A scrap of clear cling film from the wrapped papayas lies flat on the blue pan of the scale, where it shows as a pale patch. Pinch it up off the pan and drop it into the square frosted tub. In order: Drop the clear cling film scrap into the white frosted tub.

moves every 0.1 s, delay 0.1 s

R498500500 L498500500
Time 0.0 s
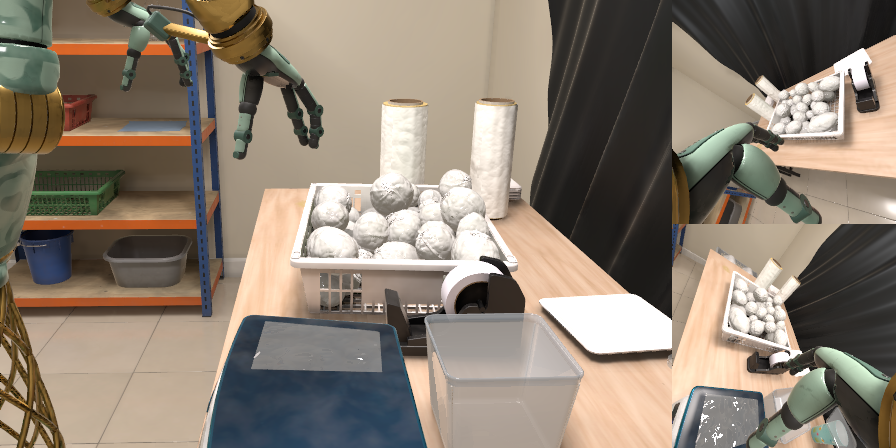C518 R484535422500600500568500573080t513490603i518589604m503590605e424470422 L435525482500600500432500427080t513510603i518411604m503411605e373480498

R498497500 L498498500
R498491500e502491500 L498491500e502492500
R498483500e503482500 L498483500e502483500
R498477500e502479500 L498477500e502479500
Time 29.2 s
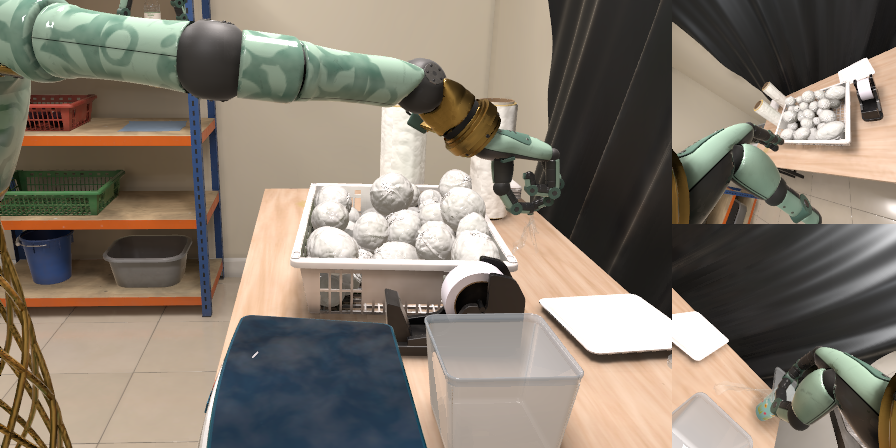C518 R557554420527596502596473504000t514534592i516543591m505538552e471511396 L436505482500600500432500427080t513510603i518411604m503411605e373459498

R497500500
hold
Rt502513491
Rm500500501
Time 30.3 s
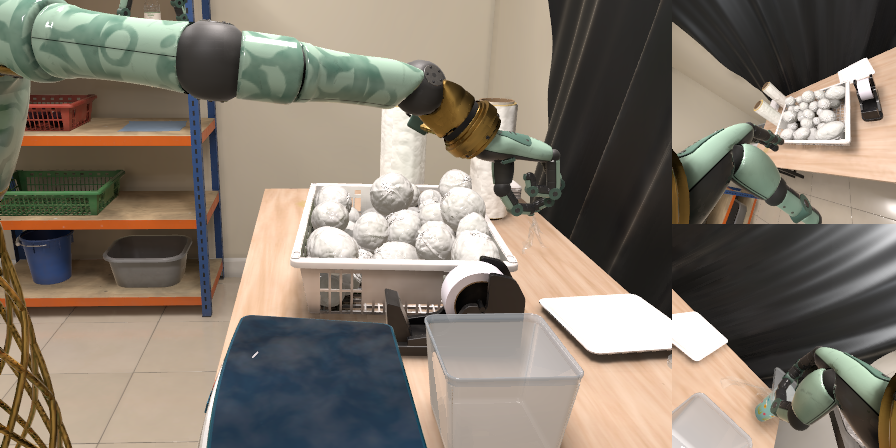C518 R557555420528596502596472504000t514534592i516543592m505538553e471511396 L436505482500600500432500427080t513510603i518411604m503411605e373459498

hold
hold
hold
hold
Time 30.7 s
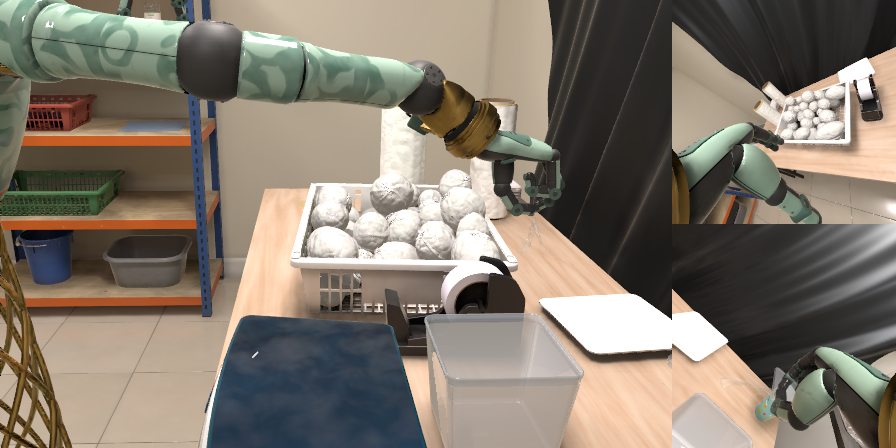C518 R557555420528596502596472504000t514534592i516543592m505538553e471511396 L436505482500600500432500427080t513510603i518411604m503411605e373459498

hold
hold
hold
hold
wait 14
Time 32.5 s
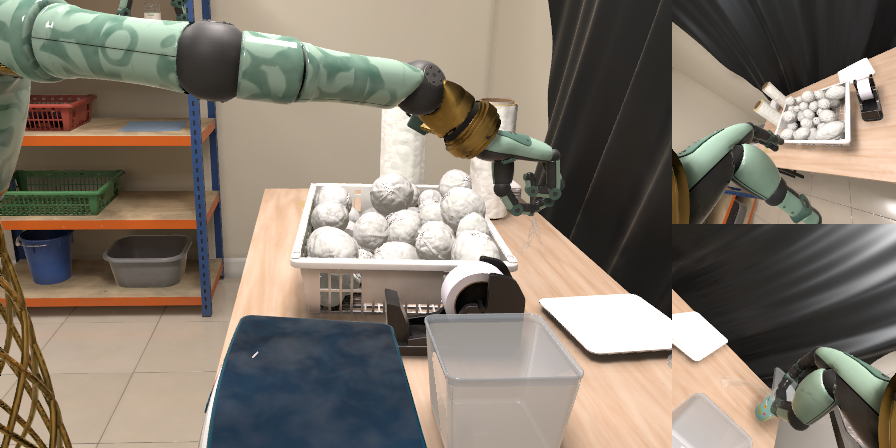C518 R557555420528596502596472504000t514534592i516543592m505538553e471511396 L436505482500600500432500427080t513510603i518411604m503411605e373459498

hold
hold
hold
hold
hold
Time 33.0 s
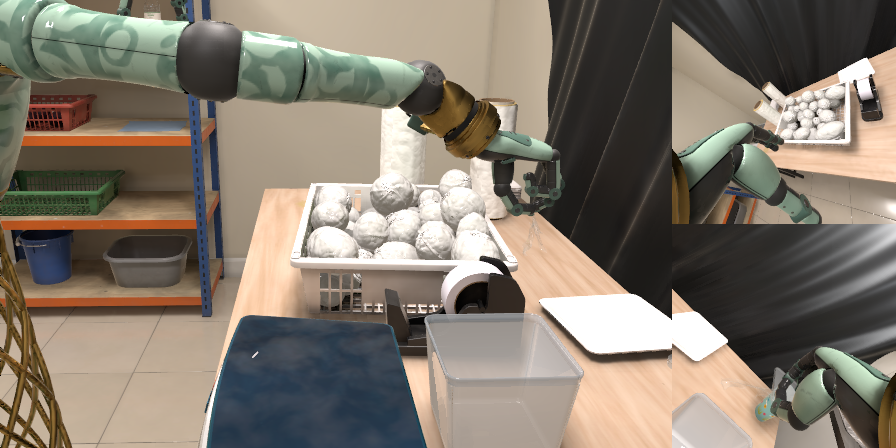C518 R557555420528596502596472504000t514534592i516543592m505538553e471511396 L436505482500600500432500427080t513510603i518411604m503411605e373459498

hold
hold
hold
hold
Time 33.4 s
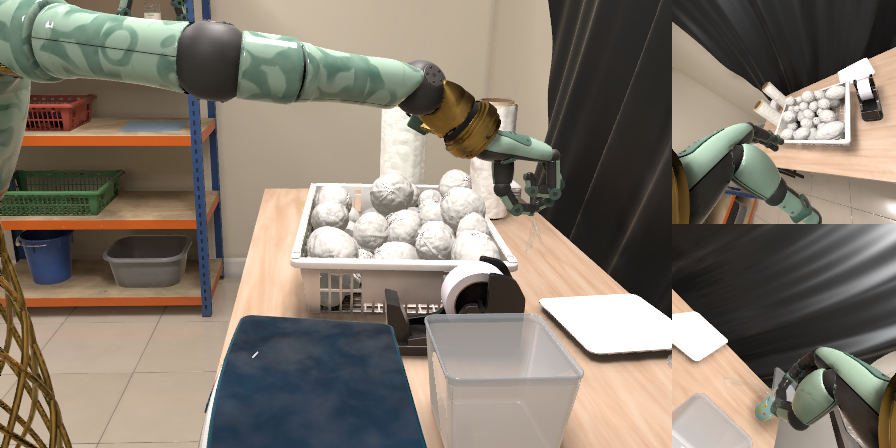C518 R557555420528596502596472504000t514534592i516543592m505538553e471511396 L436505482500600500432500427080t513510603i518411604m503411605e373459498

hold
hold
hold
hold
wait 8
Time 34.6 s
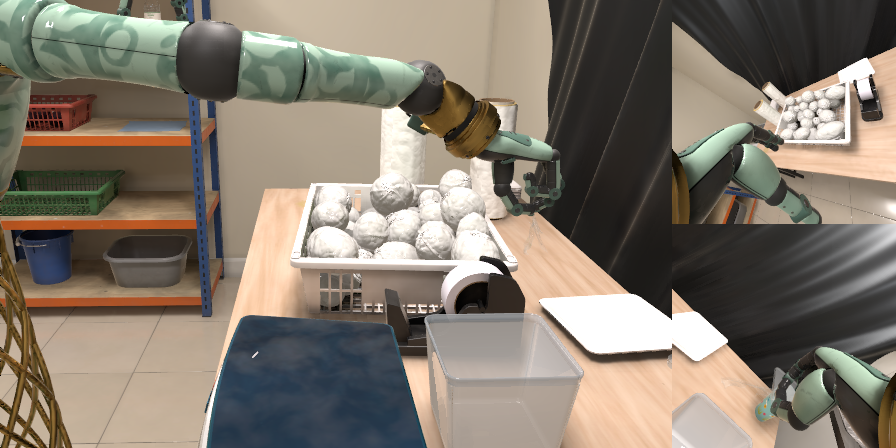C518 R557555420528596502596472504000t514534592i516543592m505538553e471511396 L436505482500600500432500427080t513510603i518411604m503411605e373459498

hold
hold
hold
hold
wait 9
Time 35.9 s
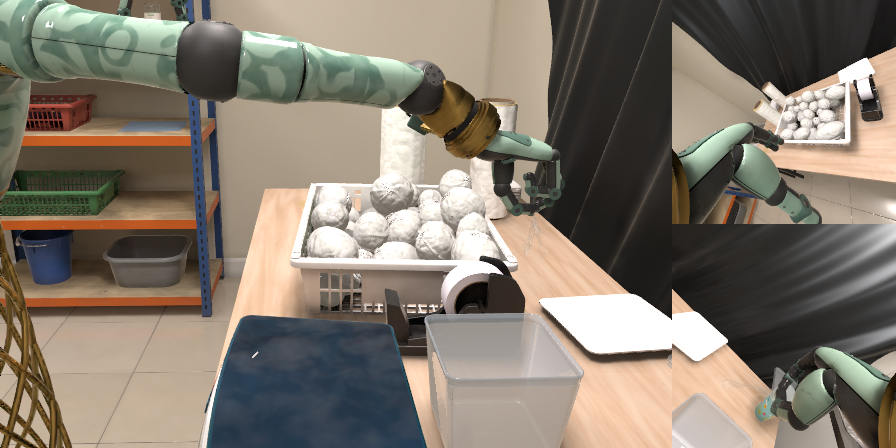C518 R557555420528596502596472504000t514534592i516543592m505538553e471511396 L436505482500600500432500427080t513510603i518411604m503411605e373459498

hold
hold
hold
hold
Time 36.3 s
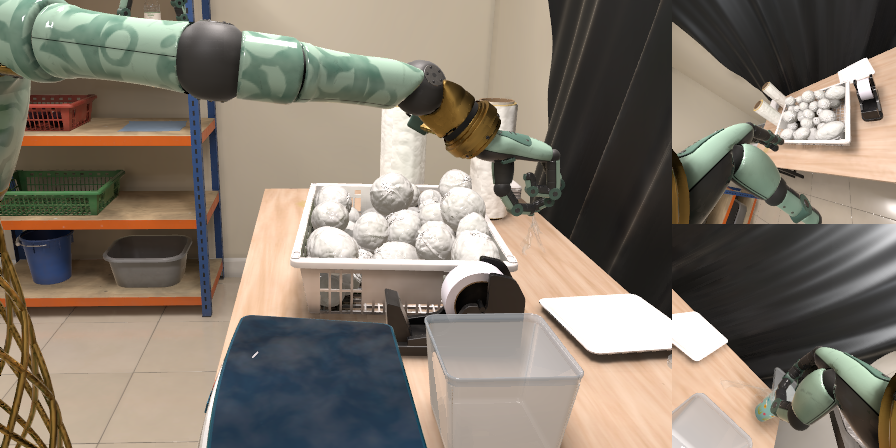C518 R557555420528596502596472504000t514534592i516543592m505538553e471511396 L436505482500600500432500427080t513510603i518411604m503411605e373459498

hold
hold
hold
hold
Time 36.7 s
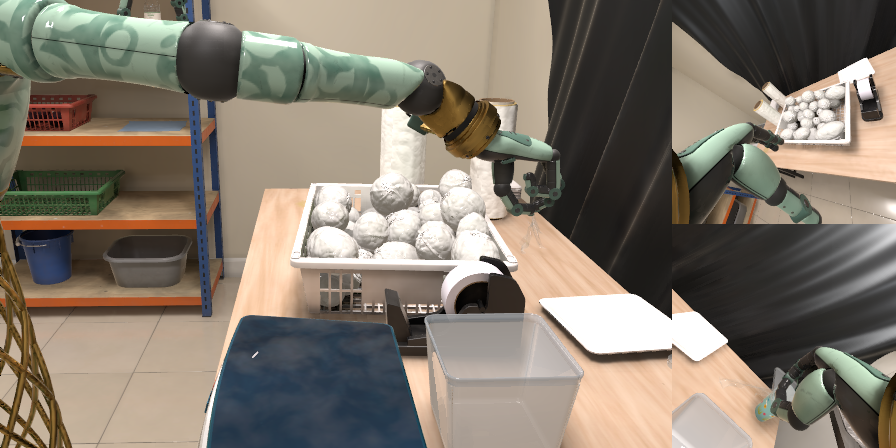C518 R557555420528596502596472504000t514534592i516543592m505538553e471511396 L436505482500600500432500427080t513510603i518411604m503411605e373459498

hold
hold
hold
hold
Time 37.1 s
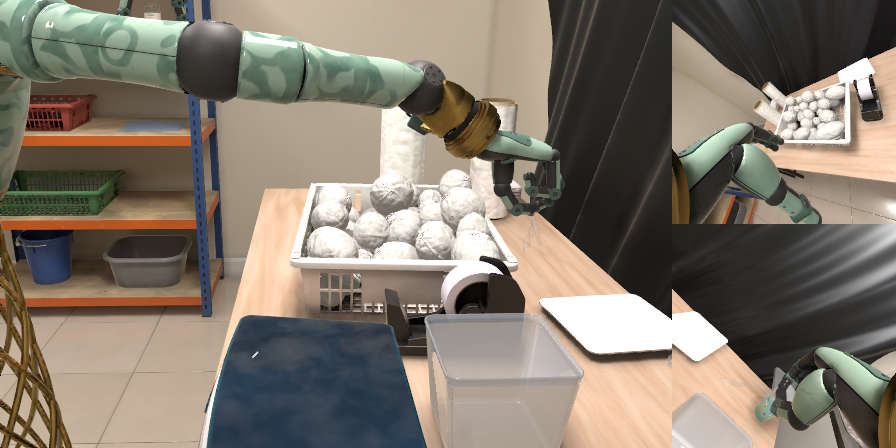C518 R557555420528596502596472504000t514534592i516543592m505538553e471511396 L436505482500600500432500427080t513510603i518411604m503411605e373459498

hold
hold
hold
hold
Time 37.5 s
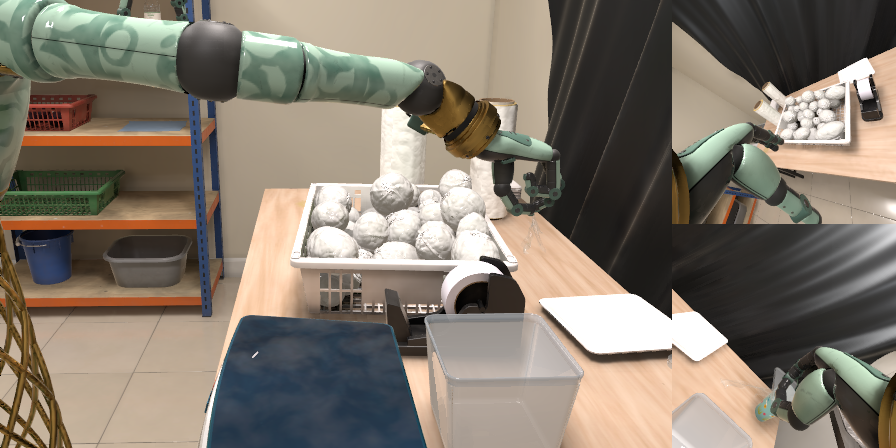C518 R557555420528596502596472504000t514534592i516543592m505538553e471511396 L436505482500600500432500427080t513510603i518411604m503411605e373459498

hold
hold
hold
hold
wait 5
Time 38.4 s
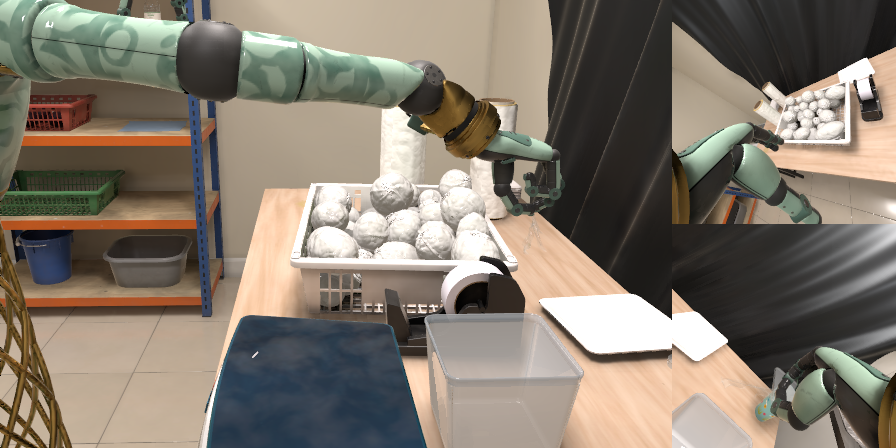C518 R557555420528596502596472504000t514534592i516543592m505538553e471511396 L436505482500600500432500427080t513510603i518411604m503411605e373459498

hold
hold
hold
hold
hold
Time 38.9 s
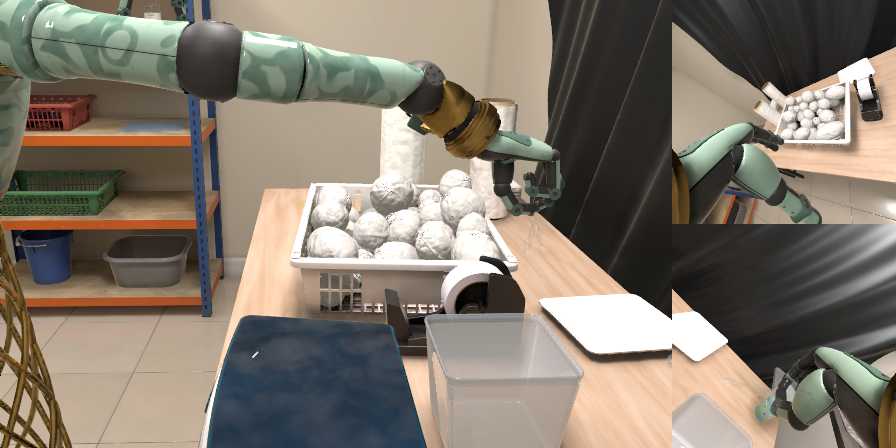C518 R557555420528596502596472504000t514534592i516543592m505538553e471511396 L436505482500600500432500427080t513510603i518411604m503411605e373459498

hold
hold
hold
hold
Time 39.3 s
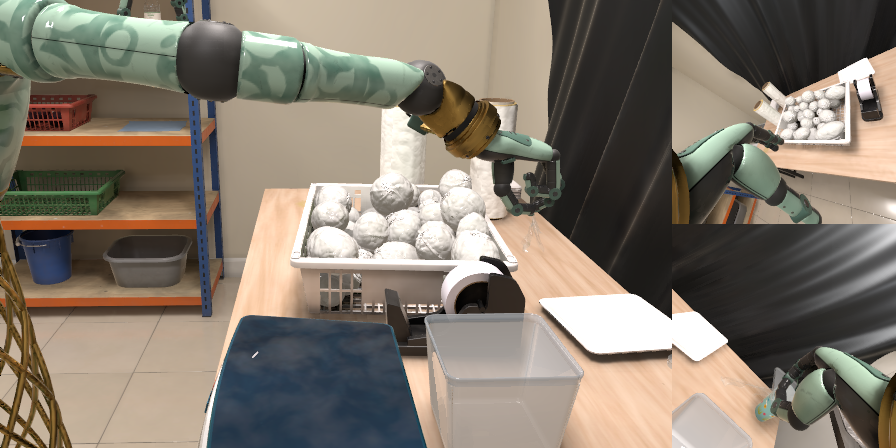C518 R557555420528596502596472504000t514534592i516543592m505538553e471511396 L436505482500600500432500427080t513510603i518411604m503411605e373459498

hold
hold
hold
hold
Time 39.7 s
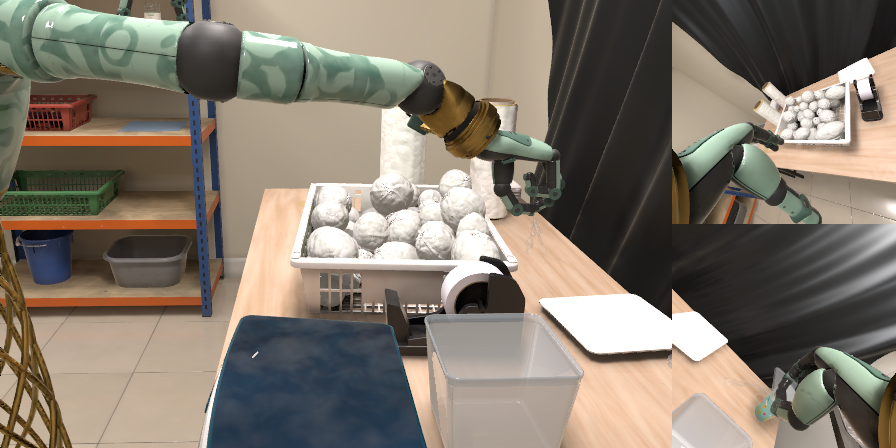C518 R557555420528596502596472504000t514534592i516543592m505538553e471511396 L436505482500600500432500427080t513510603i518411604m503411605e373459498

hold
hold
hold
hold
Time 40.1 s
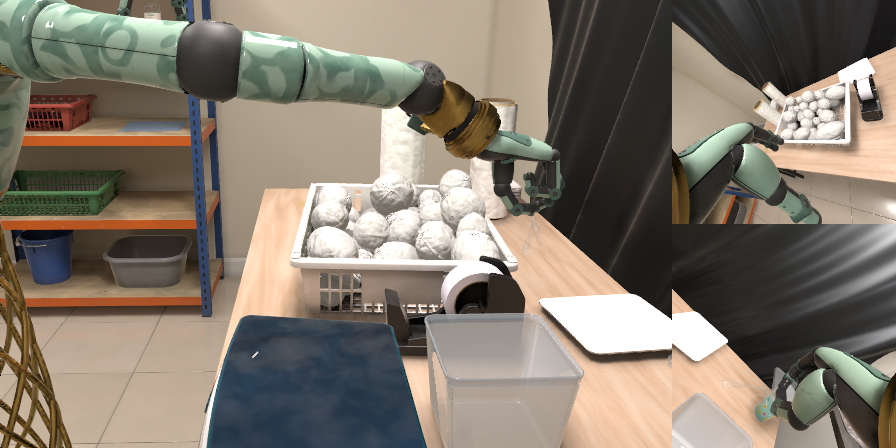C518 R557555420528596502596472504000t514534592i516543592m505538553e471511396 L436505482500600500432500427080t513510603i518411604m503411605e373459498

hold
hold
hold
hold
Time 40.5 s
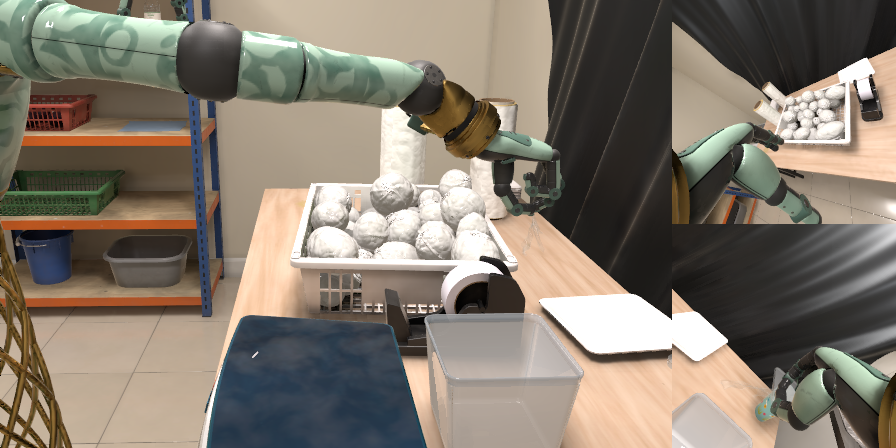C518 R557555420528596502596472504000t514534592i516543592m505538553e471511396 L436505482500600500432500427080t513510603i518411604m503411605e373459498

hold
hold
hold
hold
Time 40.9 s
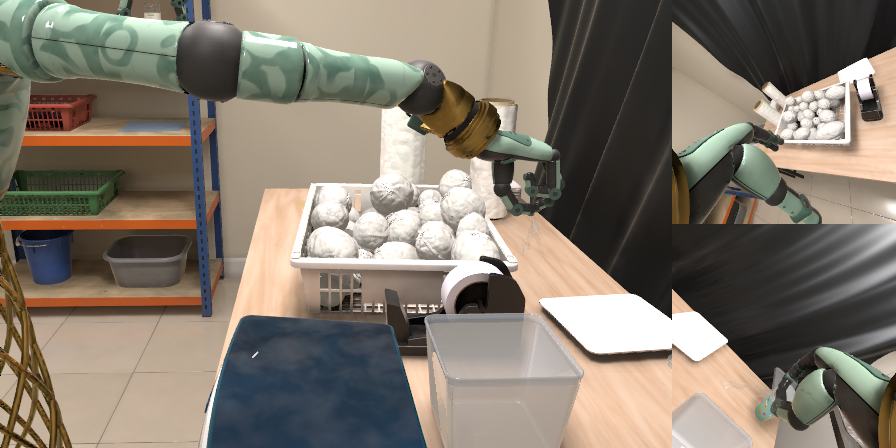C518 R557555420528596502596472504000t514534592i516543592m505538553e471511396 L436505482500600500432500427080t513510603i518411604m503411605e373459498

R494500496500500501500
R493501492
R492503489500500502500
R491504487499500503500
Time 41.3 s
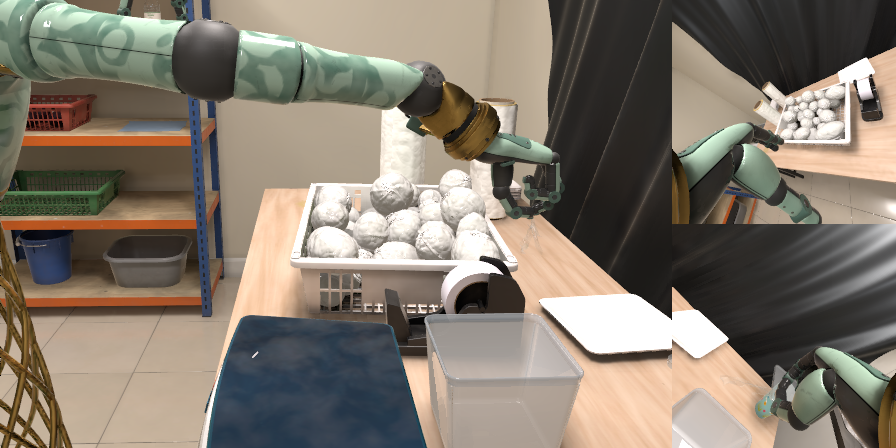C518 R556555417527596502596473504000t514534592i516543592m505538553e470511395 L436505482500600500432500427080t513510603i518411604m503411605e373459498

R491506487499500503500
R492509489500500502500
R493512493500500502500
R494513494
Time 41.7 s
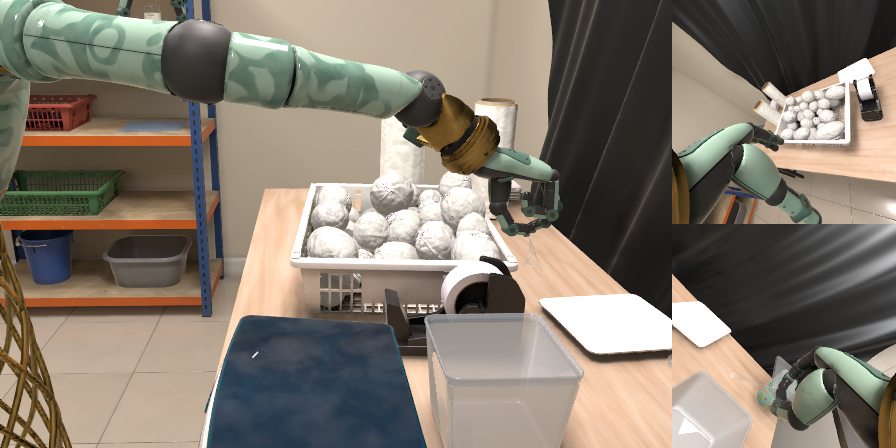C518 R554559412523597501597477504000t514534592i516543592m505538553e469511392 L436505482500600500432500427080t513510603i518411604m503411605e373459498

R495511496500500501500
R495508498
R495504499
hold
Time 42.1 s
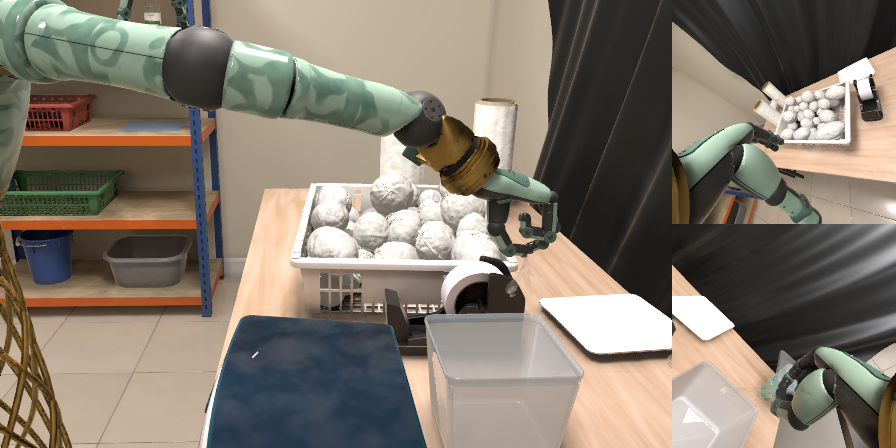C518 R553564410521598501598479504000t514534592i516543592m505538553e469513392 L436505482500600500432500427080t513510603i518411604m503411605e373459498

hold
hold
hold
hold
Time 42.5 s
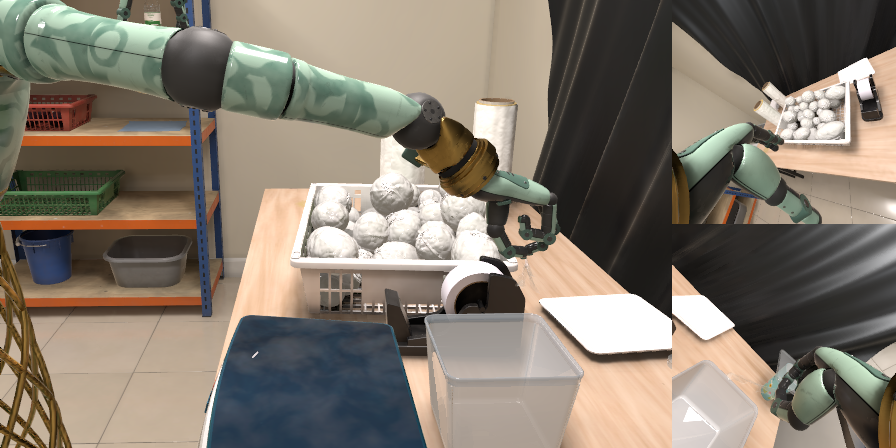C518 R553564410521598501598479504000t514534592i516543592m505538553e469513392 L436505482500600500432500427080t513510603i518411604m503411605e373459498

R494498501
hold
hold
hold
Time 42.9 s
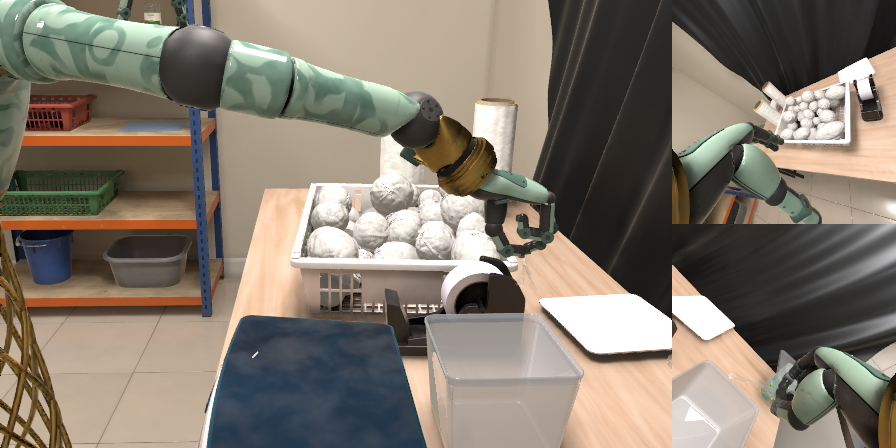C518 R553564410521598501598479504000t514534592i516543592m505538553e469512391 L436505482500600500432500427080t513510603i518411604m503411605e373459498

hold
R496499501
hold
hold
hold
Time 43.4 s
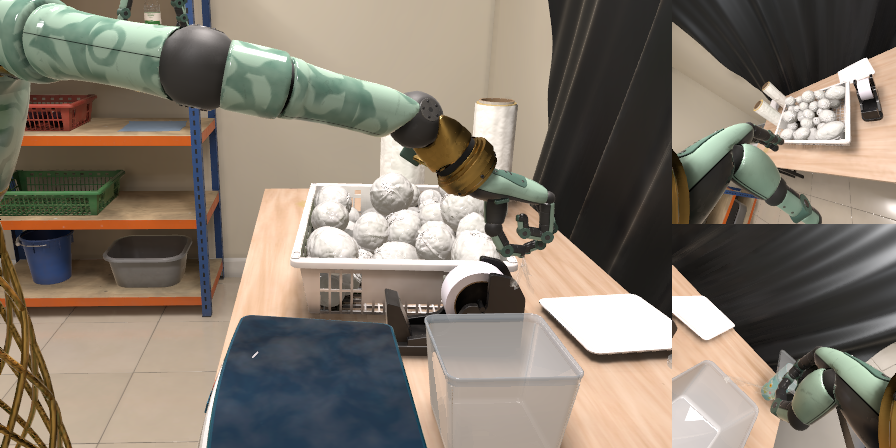C518 R553564410521598501598479504000t514534592i516543592m505538553e469512391 L436505482500600500432500427080t513510603i518411604m503411605e373459498

hold
hold
hold
hold
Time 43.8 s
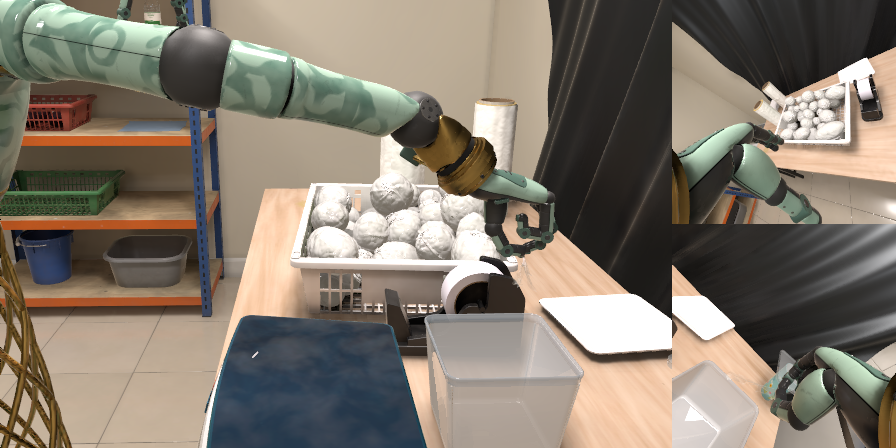C518 R553564410521598501598479504000t514534592i516543592m505538553e469512391 L436505482500600500432500427080t513510603i518411604m503411605e373459498

hold
hold
hold
hold
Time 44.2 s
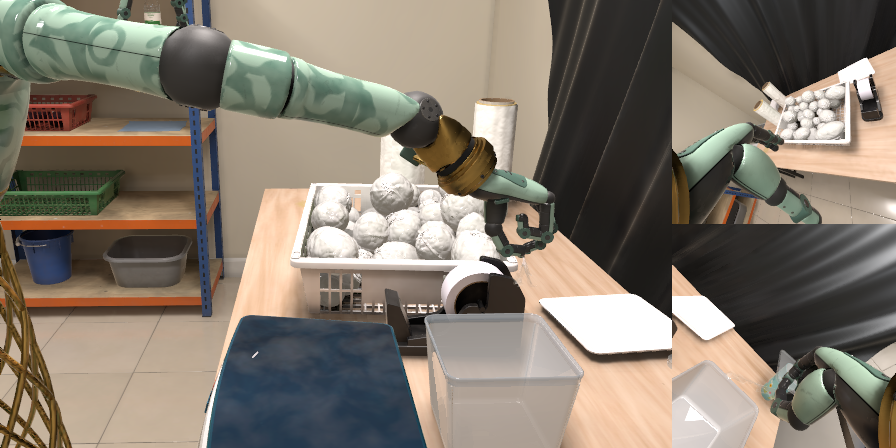C518 R553564410521598501598479504000t514534592i516543592m505538553e469512391 L436505482500600500432500427080t513510603i518411604m503411605e373459498

hold
hold
hold
hold
hold
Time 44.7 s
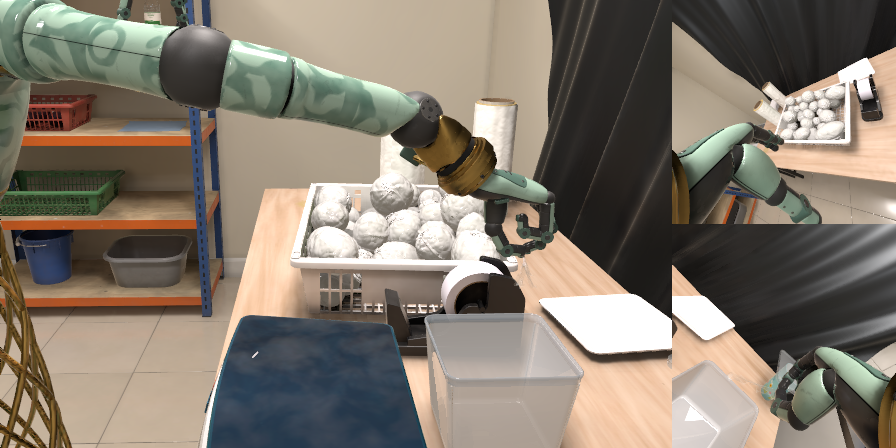C518 R553564410521598501598479504000t514534592i516543592m505538553e469512391 L436505482500600500432500427080t513510603i518411604m503411605e373459498

hold
hold
hold
hold
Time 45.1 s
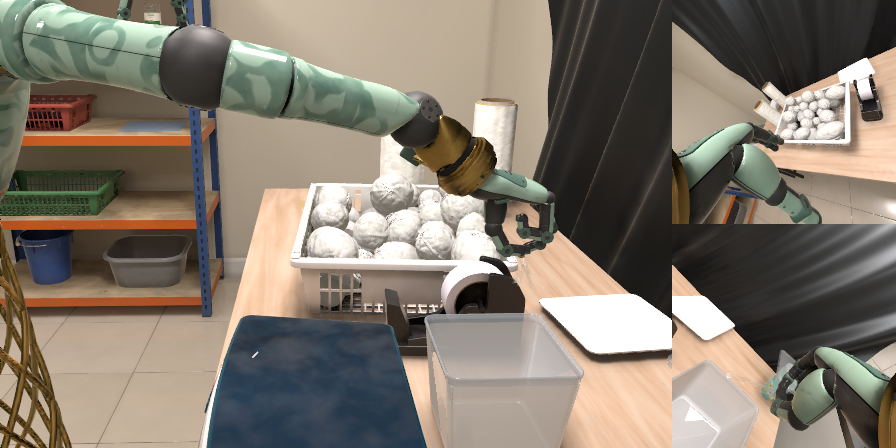C518 R553564410521598501598479504000t514534592i516543592m505538553e469512391 L436505482500600500432500427080t513510603i518411604m503411605e373459498

R496502500e500507503 L498503500
R496508500e501513503 L498509500e505511500
R496515500e501518504 L497516500e504518500
R496521501e502522505 L498522500e504522499
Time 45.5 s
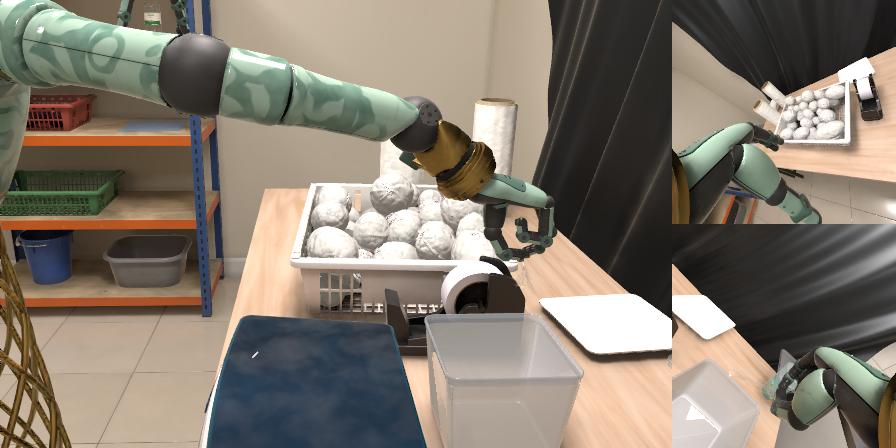C518 R552566410521598501598479504000t514534592i516543592m505538553e469515391 L436507482500600500432500427080t513510603i518411604m503411605e373461499

R496525501e502525506 L498526500e505523499
R497522500e502523505 L498524500e504522499
R497520500e501522504 L498521500e504522499
R496519501e501522504 L497520500e504522499
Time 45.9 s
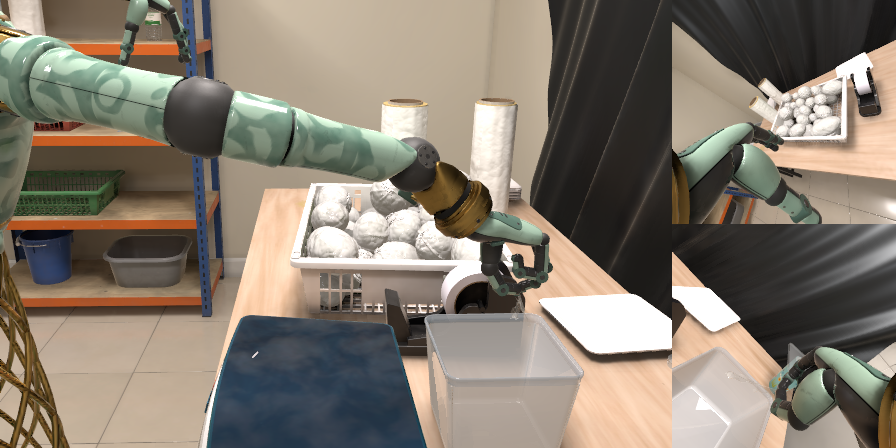C518 R553576410521598501598479504000t514534592i516543592m505538553e469524391 L436518482500600500432500427080t513510603i518411604m503411605e373470499

R495518501e501522503 L497519500e503521499
R496518500e501522504 L498519500e504521498
R496519500e501521504 L498520500e504521498
R496519501e501521504 L498520500e504521499
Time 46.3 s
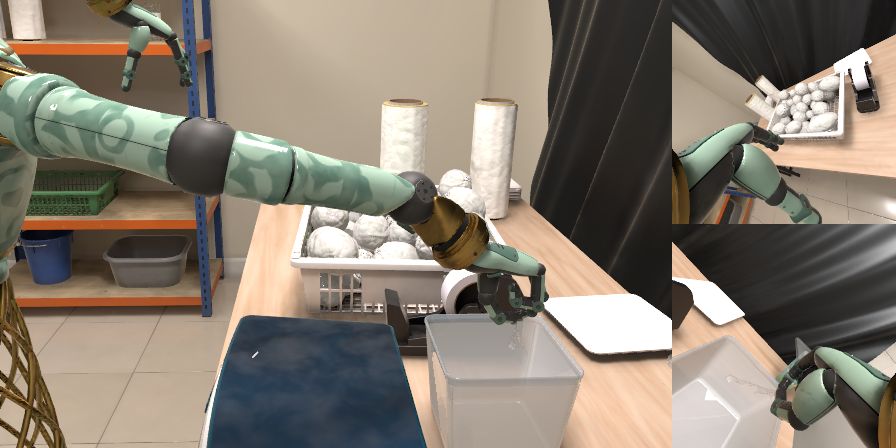C518 R552585410521598501598479504000t514534592i516543592m505538553e469533391 L436526482500600500432500427080t513510603i518411604m503411605e373479499

R497517501e501521504 L498519500e504521499
R497515500e501520503 L498516500e503520498
R496509500e501516501 L498510500e502517497
Le503509498
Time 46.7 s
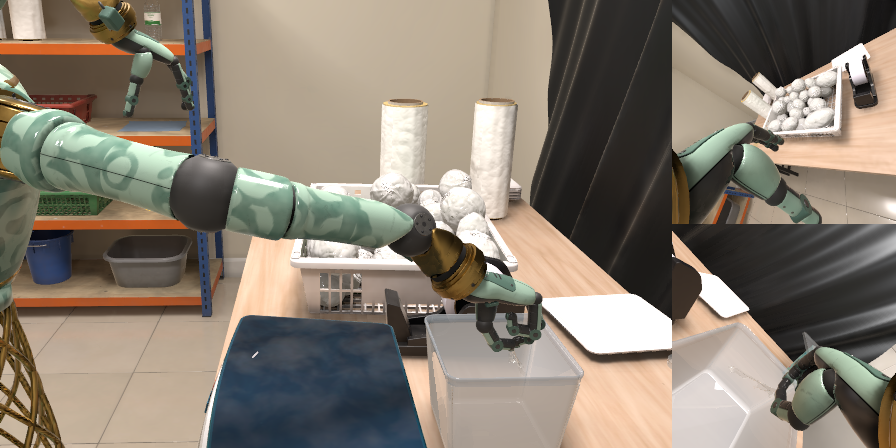C518 R553594410521598501598479504000t514534592i516543592m505538553e469542391 L436535482500600500432500427080t513510603i518411604m503411605e373488499

hold
hold
L498501500
hold
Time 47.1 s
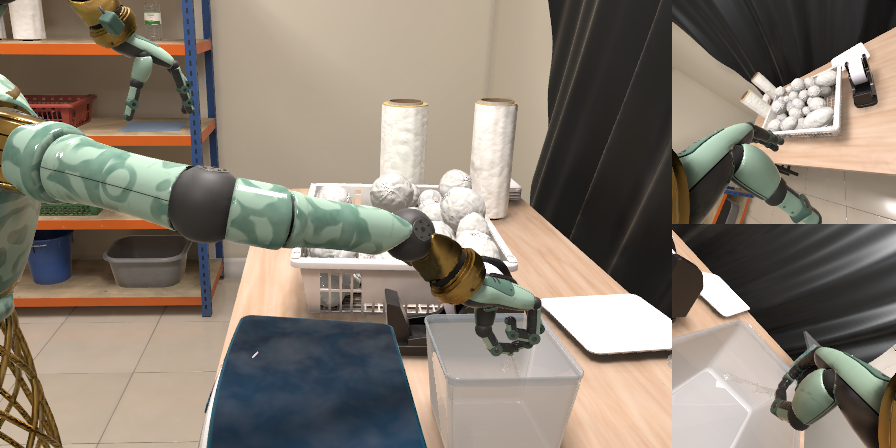C518 R552594410521598501598479504000t514534592i516543592m505538553e469543391 L435535482500600500432500427080t513510603i518411604m503411605e373490499

hold
hold
hold
hold
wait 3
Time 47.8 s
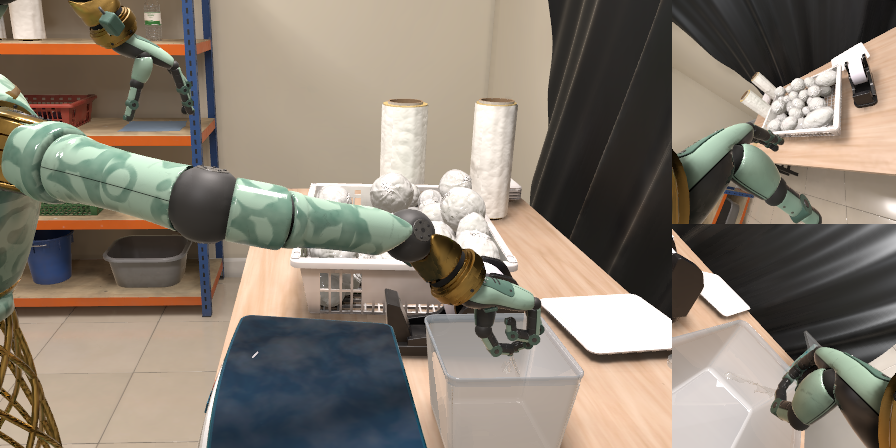C518 R552594410521598501598479504000t514534592i516543592m505538553e469543391 L436536482500600500432500427080t513510603i518411604m503411605e373490499

hold
hold
hold
hold
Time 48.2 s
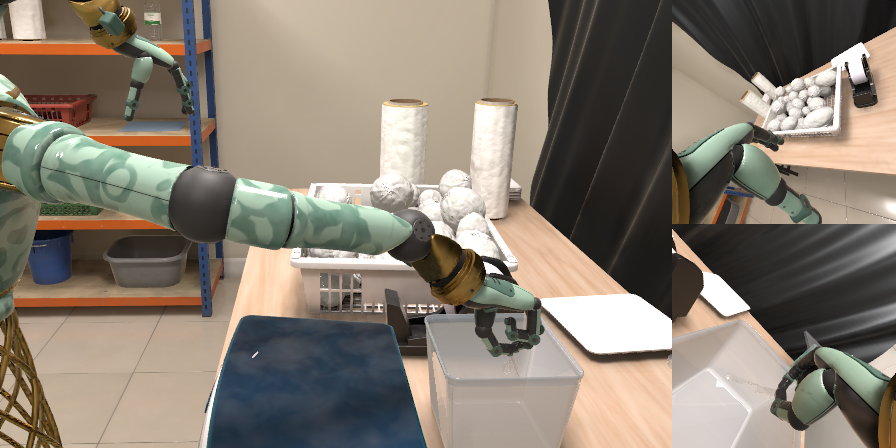C518 R552594410521598501598479504000t514534592i516543592m505538553e469543391 L436536482500600500432500427080t513510603i518411604m503411605e373490499

hold
hold
hold
hold
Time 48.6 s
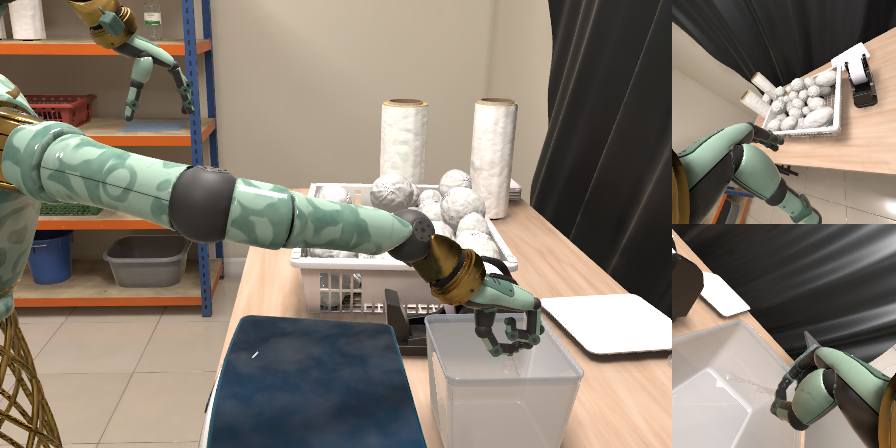C518 R552594410521598501598479504000t514534592i516543592m505538553e469543391 L436536482500600500432500427080t513510603i518411604m503411605e373490499

hold
hold
hold
hold
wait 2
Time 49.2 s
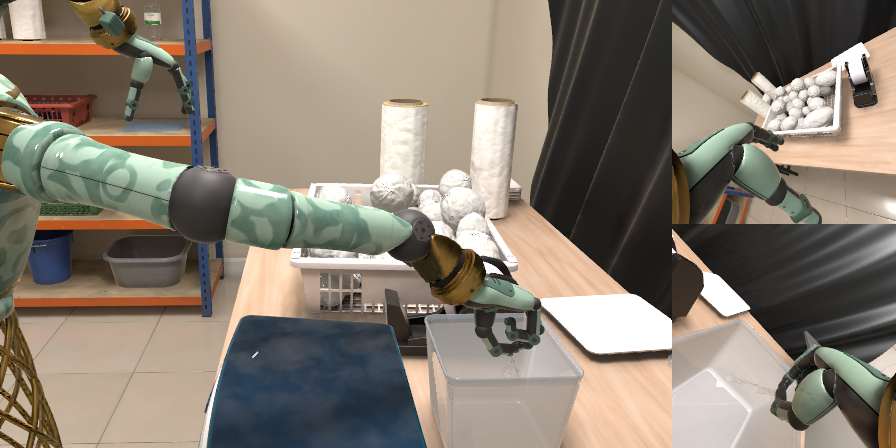C518 R552594410521598501598479504000t514534592i516543592m505538553e469543391 L436536482500600500432500427080t513510603i518411604m503411605e373490499

hold
hold
hold
hold
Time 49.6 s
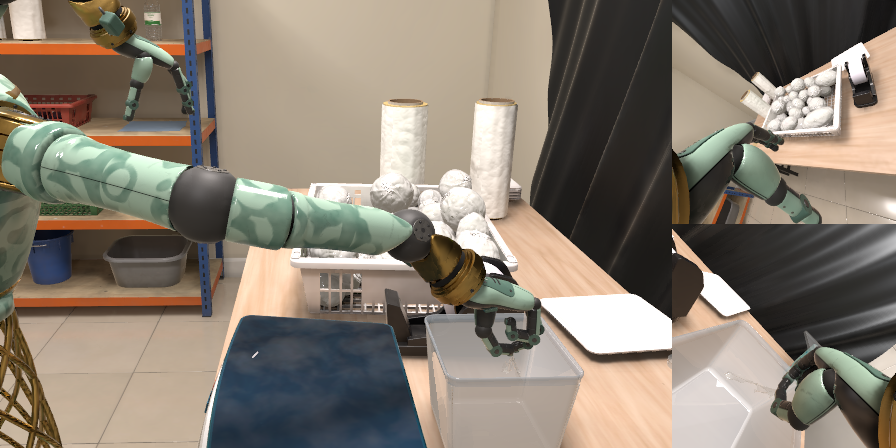C518 R552594410521598501598479504000t514534592i516543592m505538553e469543391 L436536482500600500432500427080t513510603i518411604m503411605e373490499

hold
hold
hold
hold
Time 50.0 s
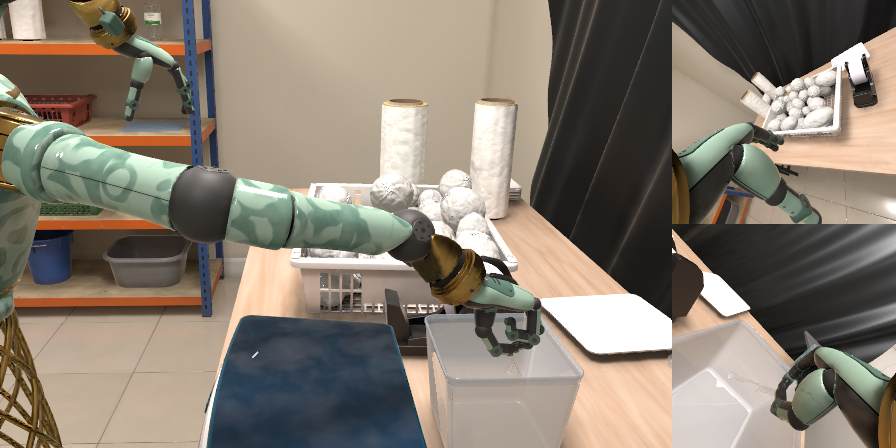C518 R552594410521598501598479504000t514534592i516543592m505538553e469543391 L436536482500600500432500427080t513510603i518411604m503411605e373490499

hold
hold
hold
hold
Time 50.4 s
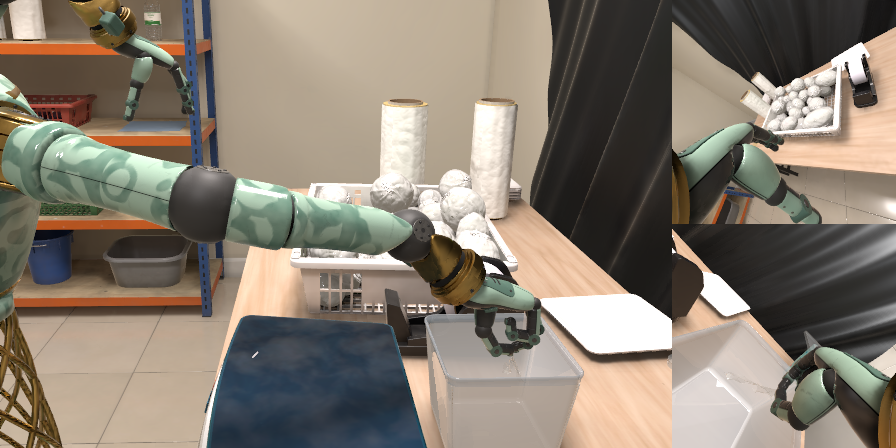C518 R552594410521598501598479504000t514534592i516543592m505538553e469543391 L436536482500600500432500427080t513510603i518411604m503411605e373490499

hold
hold
hold
hold
hold
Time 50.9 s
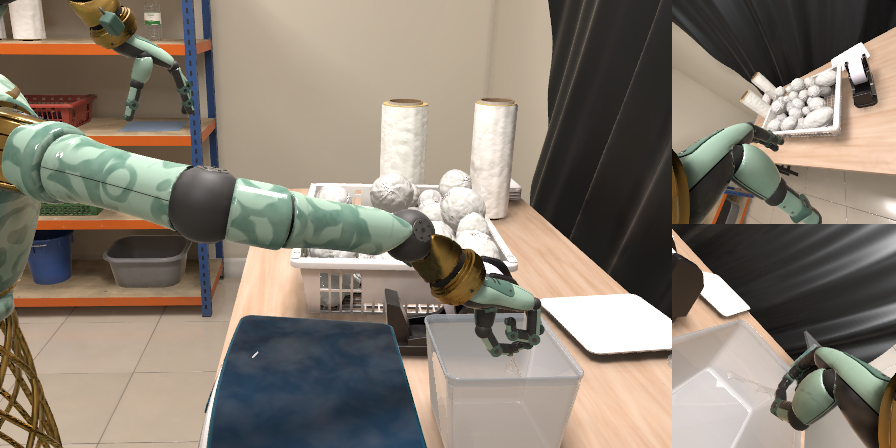C518 R552594410521598501598479504000t514534592i516543592m505538553e469543391 L436536482500600500432500427080t513510603i518411604m503411605e373490499

hold
hold
hold
hold
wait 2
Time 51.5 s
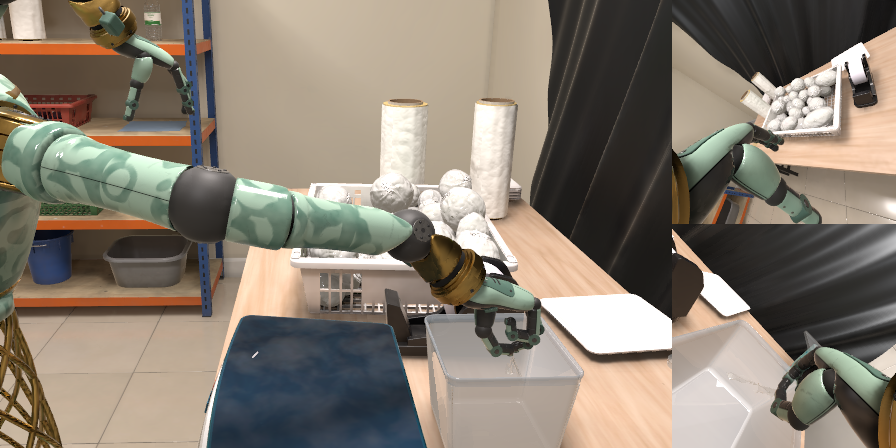C518 R552594410521598501598479504000t514534592i516543592m505538553e469543391 L436536482500600500432500427080t513510603i518411604m503411605e373490499

hold
hold
hold
hold
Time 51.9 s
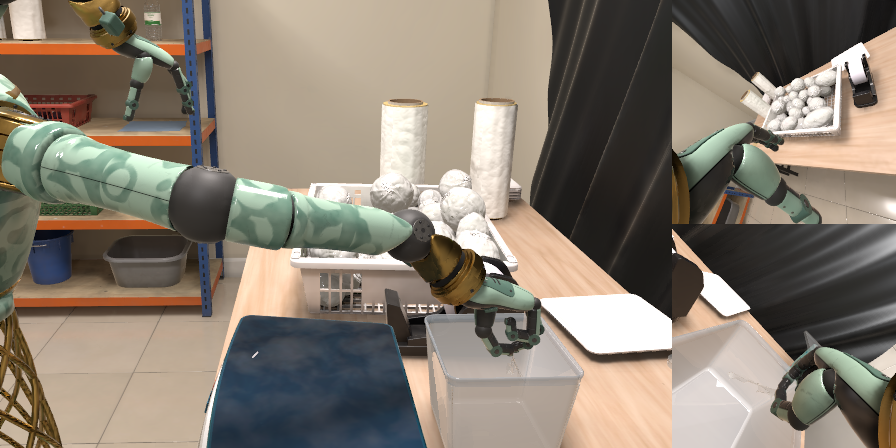C518 R552594410521598501598479504000t514534592i516543592m505538553e469543391 L436536482500600500432500427080t513510603i518411604m503411605e373490499

R497506501
R497512501
R497513501
R496512501
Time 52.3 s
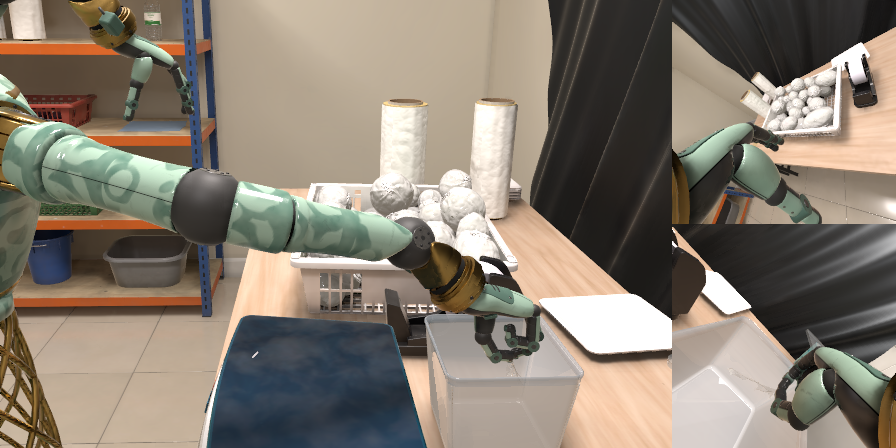C518 R552597411521598501598479504000t514534592i516543592m505538553e469545392 L435536482500600500432500427080t513510603i518411604m503411605e373490499

R496507501
hold
hold
hold
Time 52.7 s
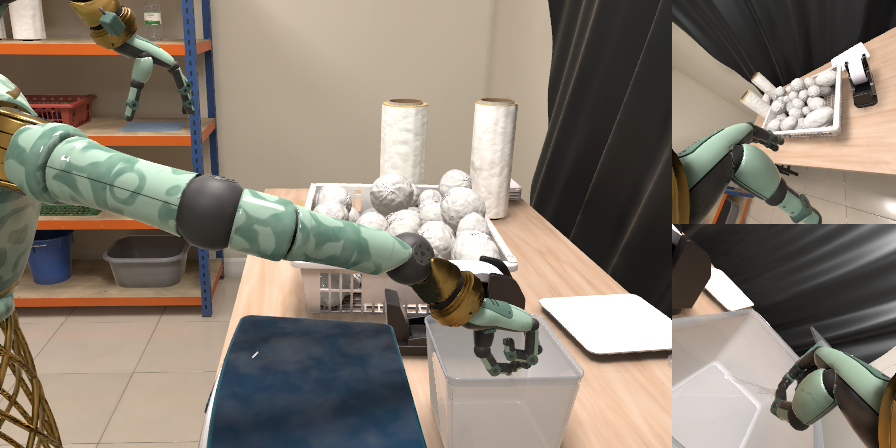C518 R553601411521598501598479504000t514534592i516543592m505538553e469546394 L436536482500600500432500427080t513510603i518411604m503411605e373490499

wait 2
Rt501508494i501496496m500500501
Rt500496498i499507499m500498505
Rt500487498i498515500m500499506
Rt500483500i498517501m500499508
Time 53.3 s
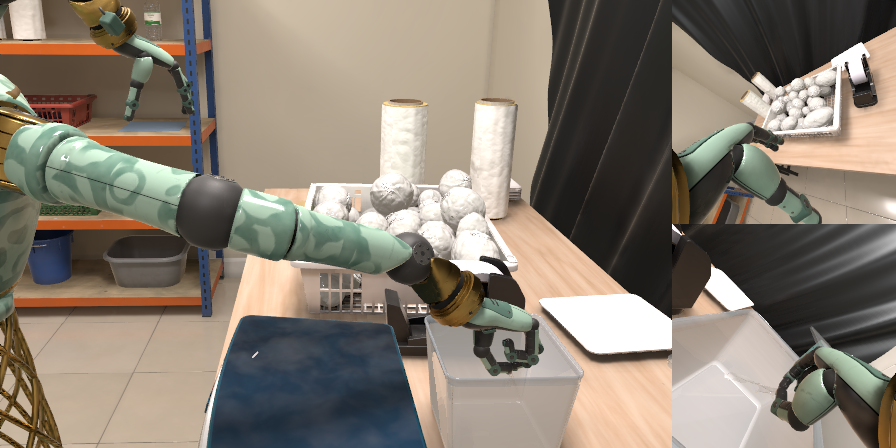C518 R553601411521598501598479504000t514534590i516545590m505537555e469546394 L436536482500600500432500427080t513510603i518411604m503411605e373490499

Rt500487501i499512501m500500505
Rt500494500m500500504
Ri500501500
R496498501
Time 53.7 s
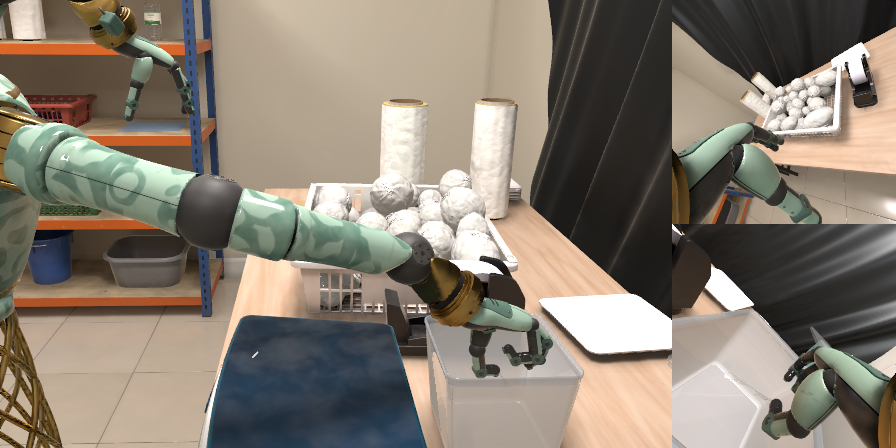C518 R553601411521598501598479504016t514519591i514560592m505537562e469546394 L436536482500600500432500427080t513510603i518411604m503411605e373490499

R496490501
R496480500
R495469500
R495461500
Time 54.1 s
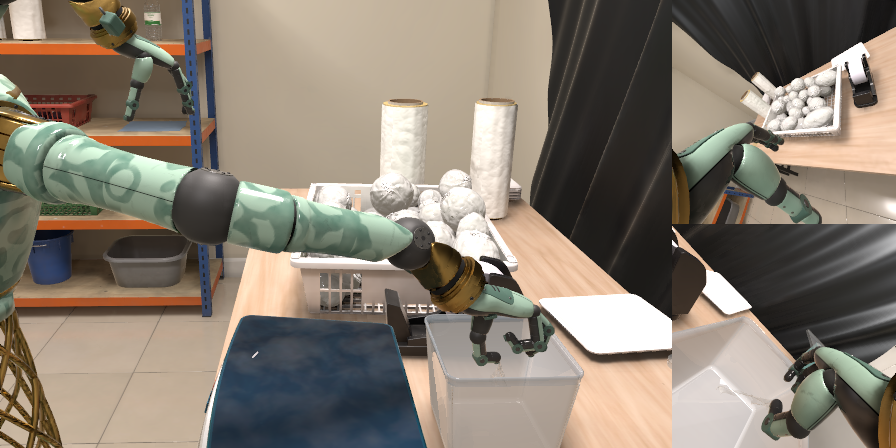C518 R552595411521598501598479504017t514519591i514560592m505537563e469544392 L436536482500600500432500427080t513510603i518411604m503411605e373490499

R491459500
R487461500
R483463500
R479465500
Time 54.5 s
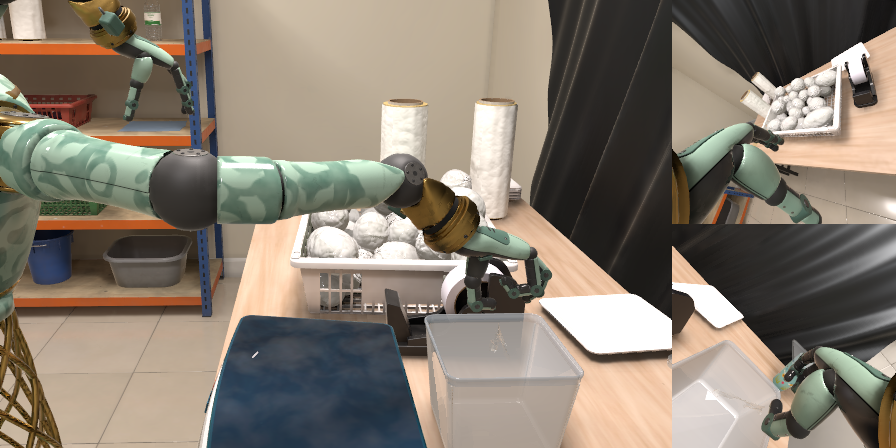C518 R549577411521598501598479504017t514519590i514560592m505537563e466538385 L435536482500600500432500427080t513510603i518411604m503411605e373490499

R479471499
R483479499
R489489500
hold
